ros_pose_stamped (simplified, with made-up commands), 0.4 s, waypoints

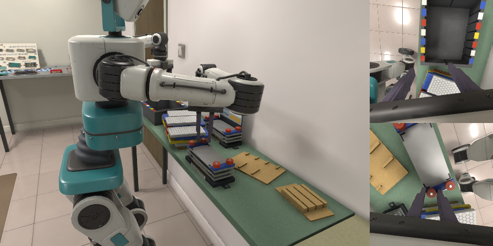R 373 -66 85, 0 0 -100, -91 42 0, 31. L 300 335 176, 0 0 -100, 94 35 0, 91. Base. Camera 2 -863 500, 32 87 -37, 94 -33 2
right_pose: {position: {x: 0.3731, y: -0.0662, z: 0.0853}, orientation: {x: 0.537, y: -0.843, z: 0.002, w: 0.002}}
right_gripper: {position: 0.0310}
left_pose: {position: {x: 0.3005, y: 0.3351, z: 0.1764}, orientation: {x: -0.569, y: -0.822, z: -0.001, w: 0.002}}
left_gripper: {position: 0.0908}
base: {forward: 0.0000, left: 0.0000, turn_left: 0.000}

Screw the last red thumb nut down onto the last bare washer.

right_pose: {position: {x: 0.3727, y: -0.0662, z: 0.0852}, orientation: {x: 0.608, y: -0.794, z: 0.001, w: 0.002}}
right_gripper: {position: 0.0178}
left_pose: {position: {x: 0.3005, y: 0.3351, z: 0.1765}, orientation: {x: -0.569, y: -0.822, z: -0.001, w: 0.002}}
